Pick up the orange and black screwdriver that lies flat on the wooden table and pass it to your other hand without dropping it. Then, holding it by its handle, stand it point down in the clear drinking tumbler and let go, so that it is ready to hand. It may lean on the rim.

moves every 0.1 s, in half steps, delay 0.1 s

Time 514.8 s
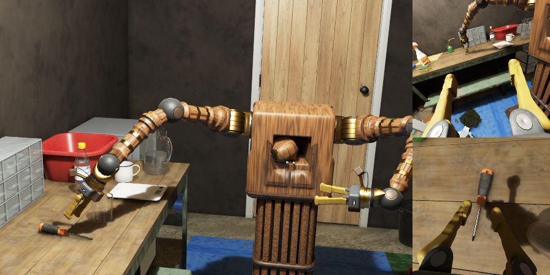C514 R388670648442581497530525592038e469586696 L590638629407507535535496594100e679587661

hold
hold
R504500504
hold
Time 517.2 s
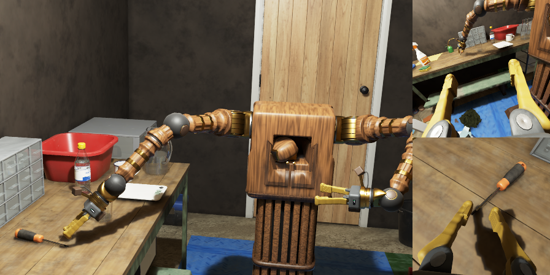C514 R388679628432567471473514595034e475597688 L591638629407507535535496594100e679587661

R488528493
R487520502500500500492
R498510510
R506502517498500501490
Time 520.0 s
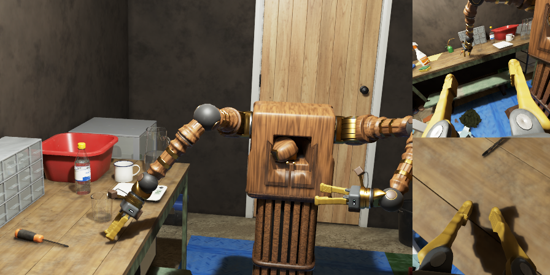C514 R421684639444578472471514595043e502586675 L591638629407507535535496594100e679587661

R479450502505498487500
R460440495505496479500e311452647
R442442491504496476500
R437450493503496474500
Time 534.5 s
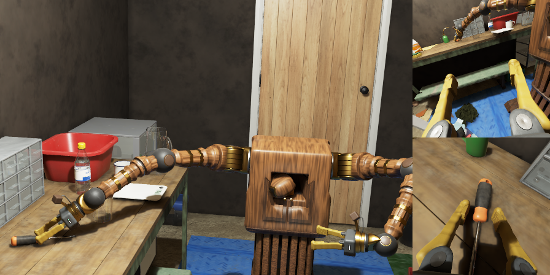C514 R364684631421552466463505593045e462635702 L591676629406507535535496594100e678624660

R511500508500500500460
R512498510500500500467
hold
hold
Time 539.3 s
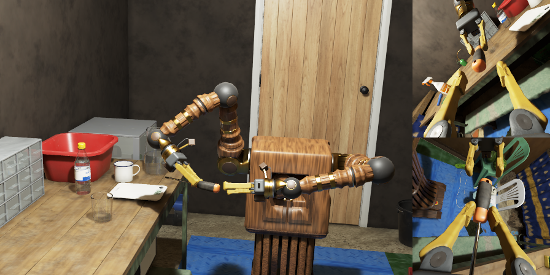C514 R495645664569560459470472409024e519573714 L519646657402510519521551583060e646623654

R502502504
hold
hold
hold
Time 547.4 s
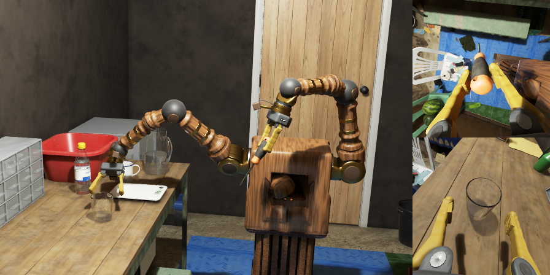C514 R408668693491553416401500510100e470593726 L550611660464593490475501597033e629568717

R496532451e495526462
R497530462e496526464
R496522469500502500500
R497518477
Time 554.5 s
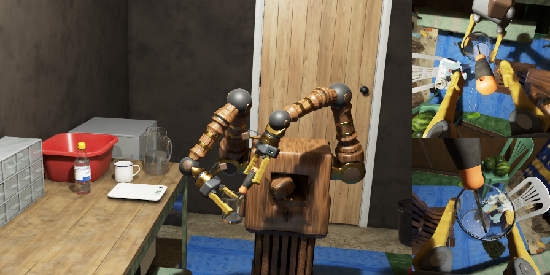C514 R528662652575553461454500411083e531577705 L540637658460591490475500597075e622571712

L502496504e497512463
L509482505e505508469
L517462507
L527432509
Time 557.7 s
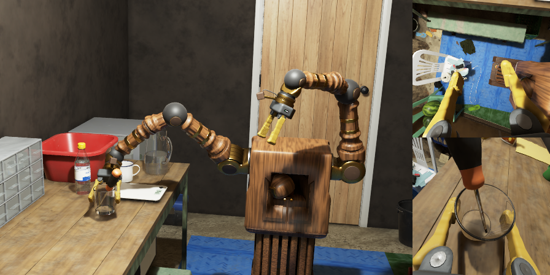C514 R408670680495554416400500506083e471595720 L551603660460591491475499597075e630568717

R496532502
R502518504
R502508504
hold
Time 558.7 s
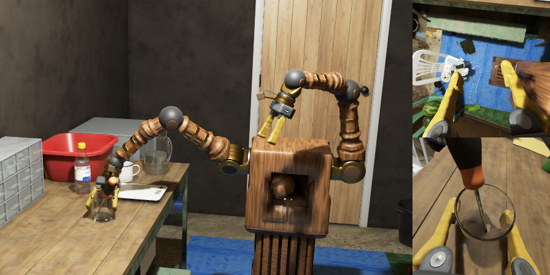C514 R406676680492553416400500510083e468598721 L551603660460591491475499597075e630568717

L501488511
hold
hold
hold
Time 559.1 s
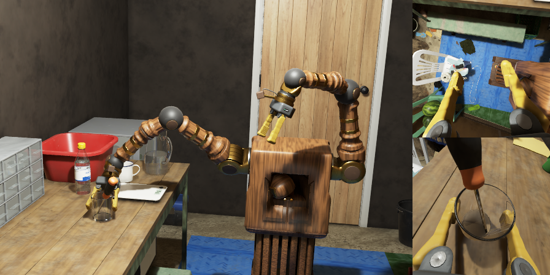C514 R406676680492553416400500510083e468598721 L551602660460591491475499597075e630568717

R501500502
hold
hold
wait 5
R501500502500500500517
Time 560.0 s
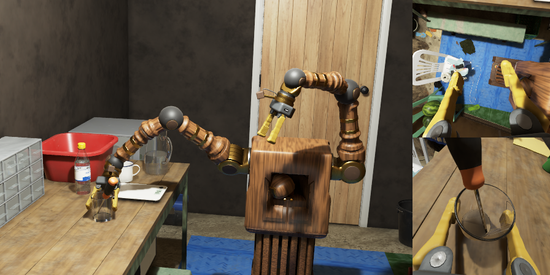C514 R406676680491554416400499510083e468598721 L551602660460591491475499597075e630568717

hold
hold
R502502504
hold
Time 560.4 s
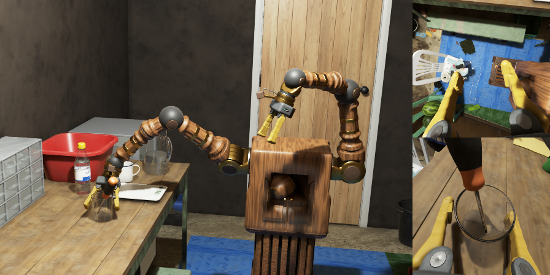C514 R406676680492554416400500510100e468598721 L551602660460591491475499597075e630568717

R503494514
R503484530
R506468553
R507454572
R508442583
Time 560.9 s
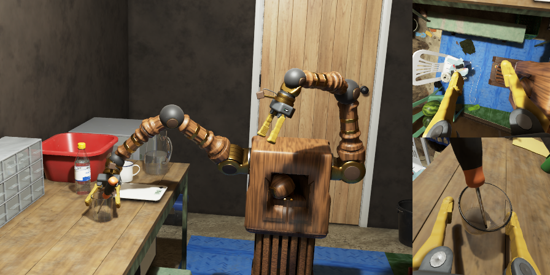C514 R407674684491554416400499510100e469596722 L551602660460591491475499597075e630568717

R509436585e520474513
R509436576e520476508
R508442565e518480505
R504456549e513488496
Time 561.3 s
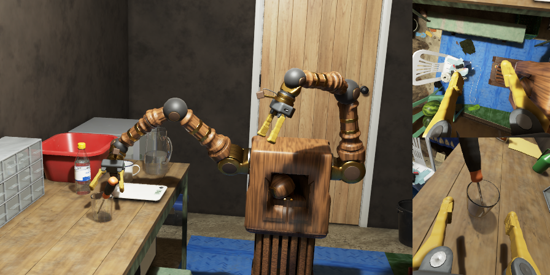C514 R408663698491554416401499510100e472591728 L551602660460591491475499597075e630568717

R503466537e510496484
R502480521e507502479
hold
hold
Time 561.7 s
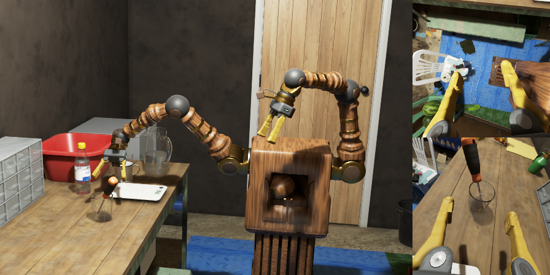C514 R409656705491554416400499510100e473589729 L551602660460591491475499597075e630568717

hold
hold
hold
hold
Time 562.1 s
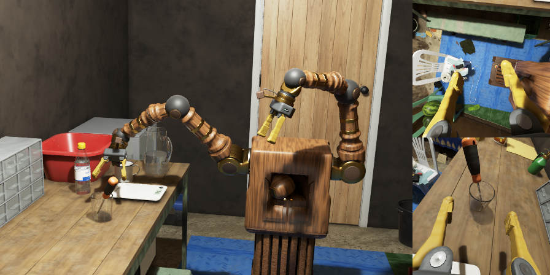C514 R409656705491554416400499510100e473589729 L551602660460591491475499597075e630568717

hold
hold
hold
hold
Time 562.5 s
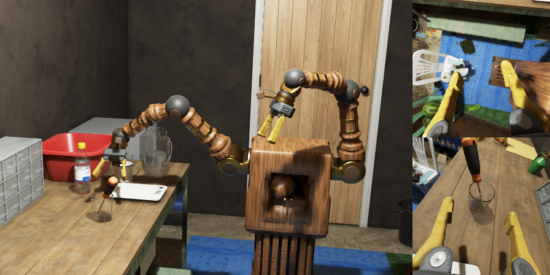C514 R409656705491554416400500510100e473589729 L551602660460591491475499597075e630568717

done
